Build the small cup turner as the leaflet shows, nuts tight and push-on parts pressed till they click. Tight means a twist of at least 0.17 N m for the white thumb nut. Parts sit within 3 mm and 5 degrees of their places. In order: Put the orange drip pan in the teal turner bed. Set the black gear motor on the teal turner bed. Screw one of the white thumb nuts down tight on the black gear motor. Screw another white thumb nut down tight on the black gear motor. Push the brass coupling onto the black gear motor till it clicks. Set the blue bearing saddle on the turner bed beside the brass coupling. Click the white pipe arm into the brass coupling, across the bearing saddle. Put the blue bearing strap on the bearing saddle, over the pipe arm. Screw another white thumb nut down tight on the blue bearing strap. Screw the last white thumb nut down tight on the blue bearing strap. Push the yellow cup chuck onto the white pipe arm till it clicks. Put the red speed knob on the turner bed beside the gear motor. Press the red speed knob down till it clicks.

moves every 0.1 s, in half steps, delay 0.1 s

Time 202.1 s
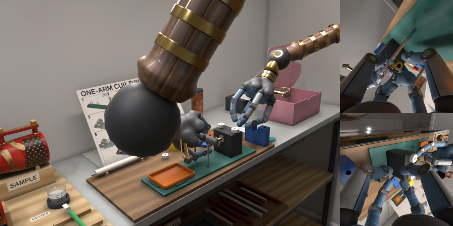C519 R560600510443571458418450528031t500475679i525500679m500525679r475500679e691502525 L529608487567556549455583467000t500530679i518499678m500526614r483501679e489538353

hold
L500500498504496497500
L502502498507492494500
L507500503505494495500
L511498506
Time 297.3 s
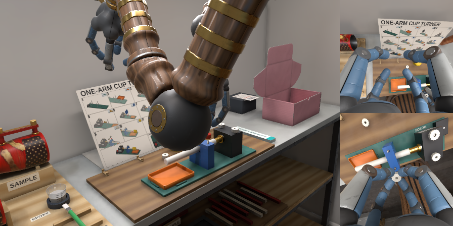C519 R524586474501600500593499463019t500481678i519500678m500519677r481500678e580450534 L456532480476582552516450585054t500537679i536500679m500464679r463500679e503545373

R500522492500434502500e502536498
R503528493500440502500
R503526495500454500500
R504520497500472500500
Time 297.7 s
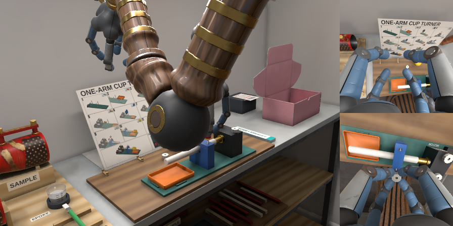C519 R524592473501600500599499513019t500481678i519500678m500519677r481500678e577455532 L456532480476582552516450585054t500537679i536500679m500464679r463500679e502546373

R502512498500488502500
R502504500500496502500
hold
hold
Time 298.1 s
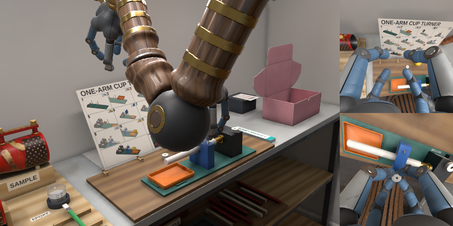C519 R524594473500600501598500519019t500481678i519500678m500519677r481500678e577456531 L456532480476582552516450585054t500537679i536500679m500464679r463500679e502546373

R504498499
hold
hold
R504498499
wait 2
R504504501
